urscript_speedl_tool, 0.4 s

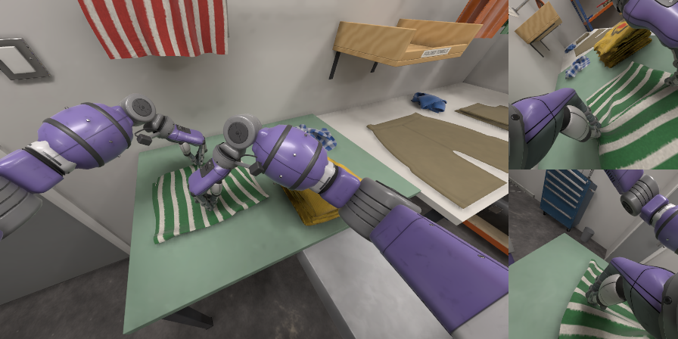R -114 388 257, 0 100 0, -93 0 -36, 0, tips 15 47 124, 22 53 126, 5 47 125, -13 48 122. L -191 388 430, 0 100 0, -91 0 -43, 0, tips 15 -40 125, 22 -52 126, 2 -47 124, -13 -47 122. Base. Head 0 45. Camera 1249, 0 71 71, 100 0 0

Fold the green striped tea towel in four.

speedl(in_tool([0.000, 0.000, -0.011, 0.00, 0.00, 0.00]), a=5) # right
rq_move(254) # right
set_thumb([0.000, 0.007, -0.006]) # right
set_index([0.002, -0.003, 0.001]) # right
set_middle([-0.003, -0.001, 0.001]) # right
set_ring([0.000, 0.000, 0.000]) # right
speedl(in_tool([0.001, -0.001, -0.010, 0.00, 0.00, 0.00]), a=5) # left
rq_move(255) # left
set_thumb([-0.001, -0.002, 0.000]) # left
set_index([0.000, 0.000, 0.000]) # left
set_middle([0.000, 0.000, 0.000]) # left
set_ring([0.000, 0.000, 0.000]) # left
set_base([0.000, 0.000, 0.000])
set_head([0.00, 0.00])
